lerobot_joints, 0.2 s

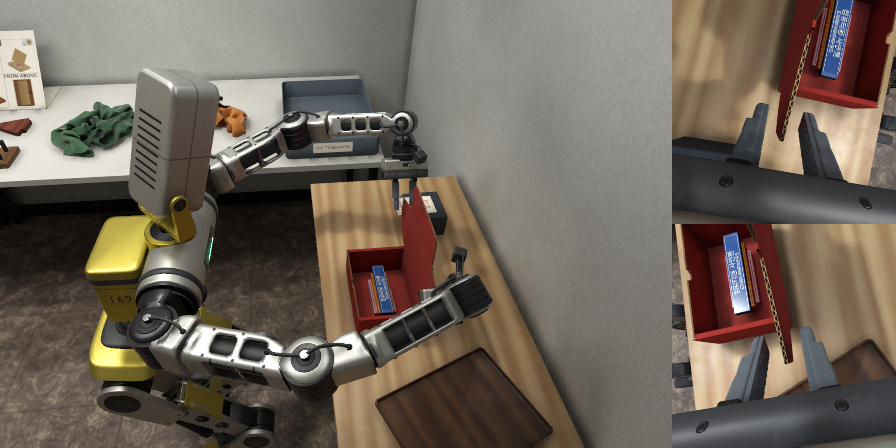R joints 99 25 -84 46 -58 90 -67, 589 -130 189, -2 57 -82, 100 4 0, 31. L joints 104 33 -92 53 -59 91 -65, 577 196 189, 2 -46 -89, -100 -4 0, 30. Torso joints 237. Base. Camera 328 -752 993, 6 74 -67, 100 -7 1
{"right_j1.pos": 99.1, "right_j2.pos": 25.4, "right_j3.pos": -84.1, "right_j4.pos": 46.4, "right_j5.pos": -58.2, "right_j6.pos": 89.8, "right_j7.pos": -67.0, "right_grip.pos": 28, "left_j1.pos": 104.1, "left_j2.pos": 33.4, "left_j3.pos": -91.8, "left_j4.pos": 52.9, "left_j5.pos": -58.7, "left_j6.pos": 90.7, "left_j7.pos": -64.8, "left_grip.pos": 27, "t1.pos": 237.5, "forward.pos": 0.0, "left.pos": 0.0, "turn_left.pos": 0.0}

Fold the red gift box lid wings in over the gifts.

{"right_j1.pos": 99.0, "right_j2.pos": 25.3, "right_j3.pos": -84.1, "right_j4.pos": 46.3, "right_j5.pos": -58.2, "right_j6.pos": 89.8, "right_j7.pos": -67.1, "right_grip.pos": 0, "left_j1.pos": 103.6, "left_j2.pos": 33.9, "left_j3.pos": -91.2, "left_j4.pos": 53.6, "left_j5.pos": -58.9, "left_j6.pos": 90.1, "left_j7.pos": -64.8, "left_grip.pos": 0, "t1.pos": 238.0, "forward.pos": 0.1, "left.pos": 0.1, "turn_left.pos": 0.0}
